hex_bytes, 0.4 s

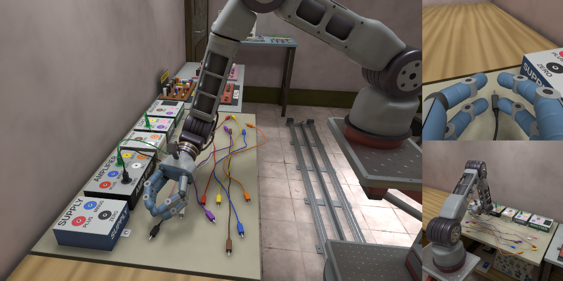R -113 454 475, -33 41 -85, -93 0 36, 11, tips 18 -14 147, 18 14 146, -18 14 146, -18 -14 146. Base. Camera 514, 1 49 87, 100 -2 0

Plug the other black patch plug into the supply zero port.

7A781F84B86766F7D9E8B800800800800800800800800800800800800800800800
